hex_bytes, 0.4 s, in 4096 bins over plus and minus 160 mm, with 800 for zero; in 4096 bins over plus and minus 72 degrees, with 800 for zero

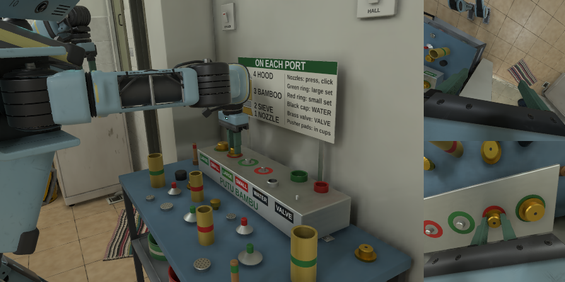R 51 356 1023, 1 100 0, -45 1 89, 27. L -452 116 1197, 0 100 1, -66 -1 75, 110. Base. Camera 463, -2 30 95, 100 7 0

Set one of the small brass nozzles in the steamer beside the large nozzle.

8017FD88F800800800FFF800800800800800800000800800800
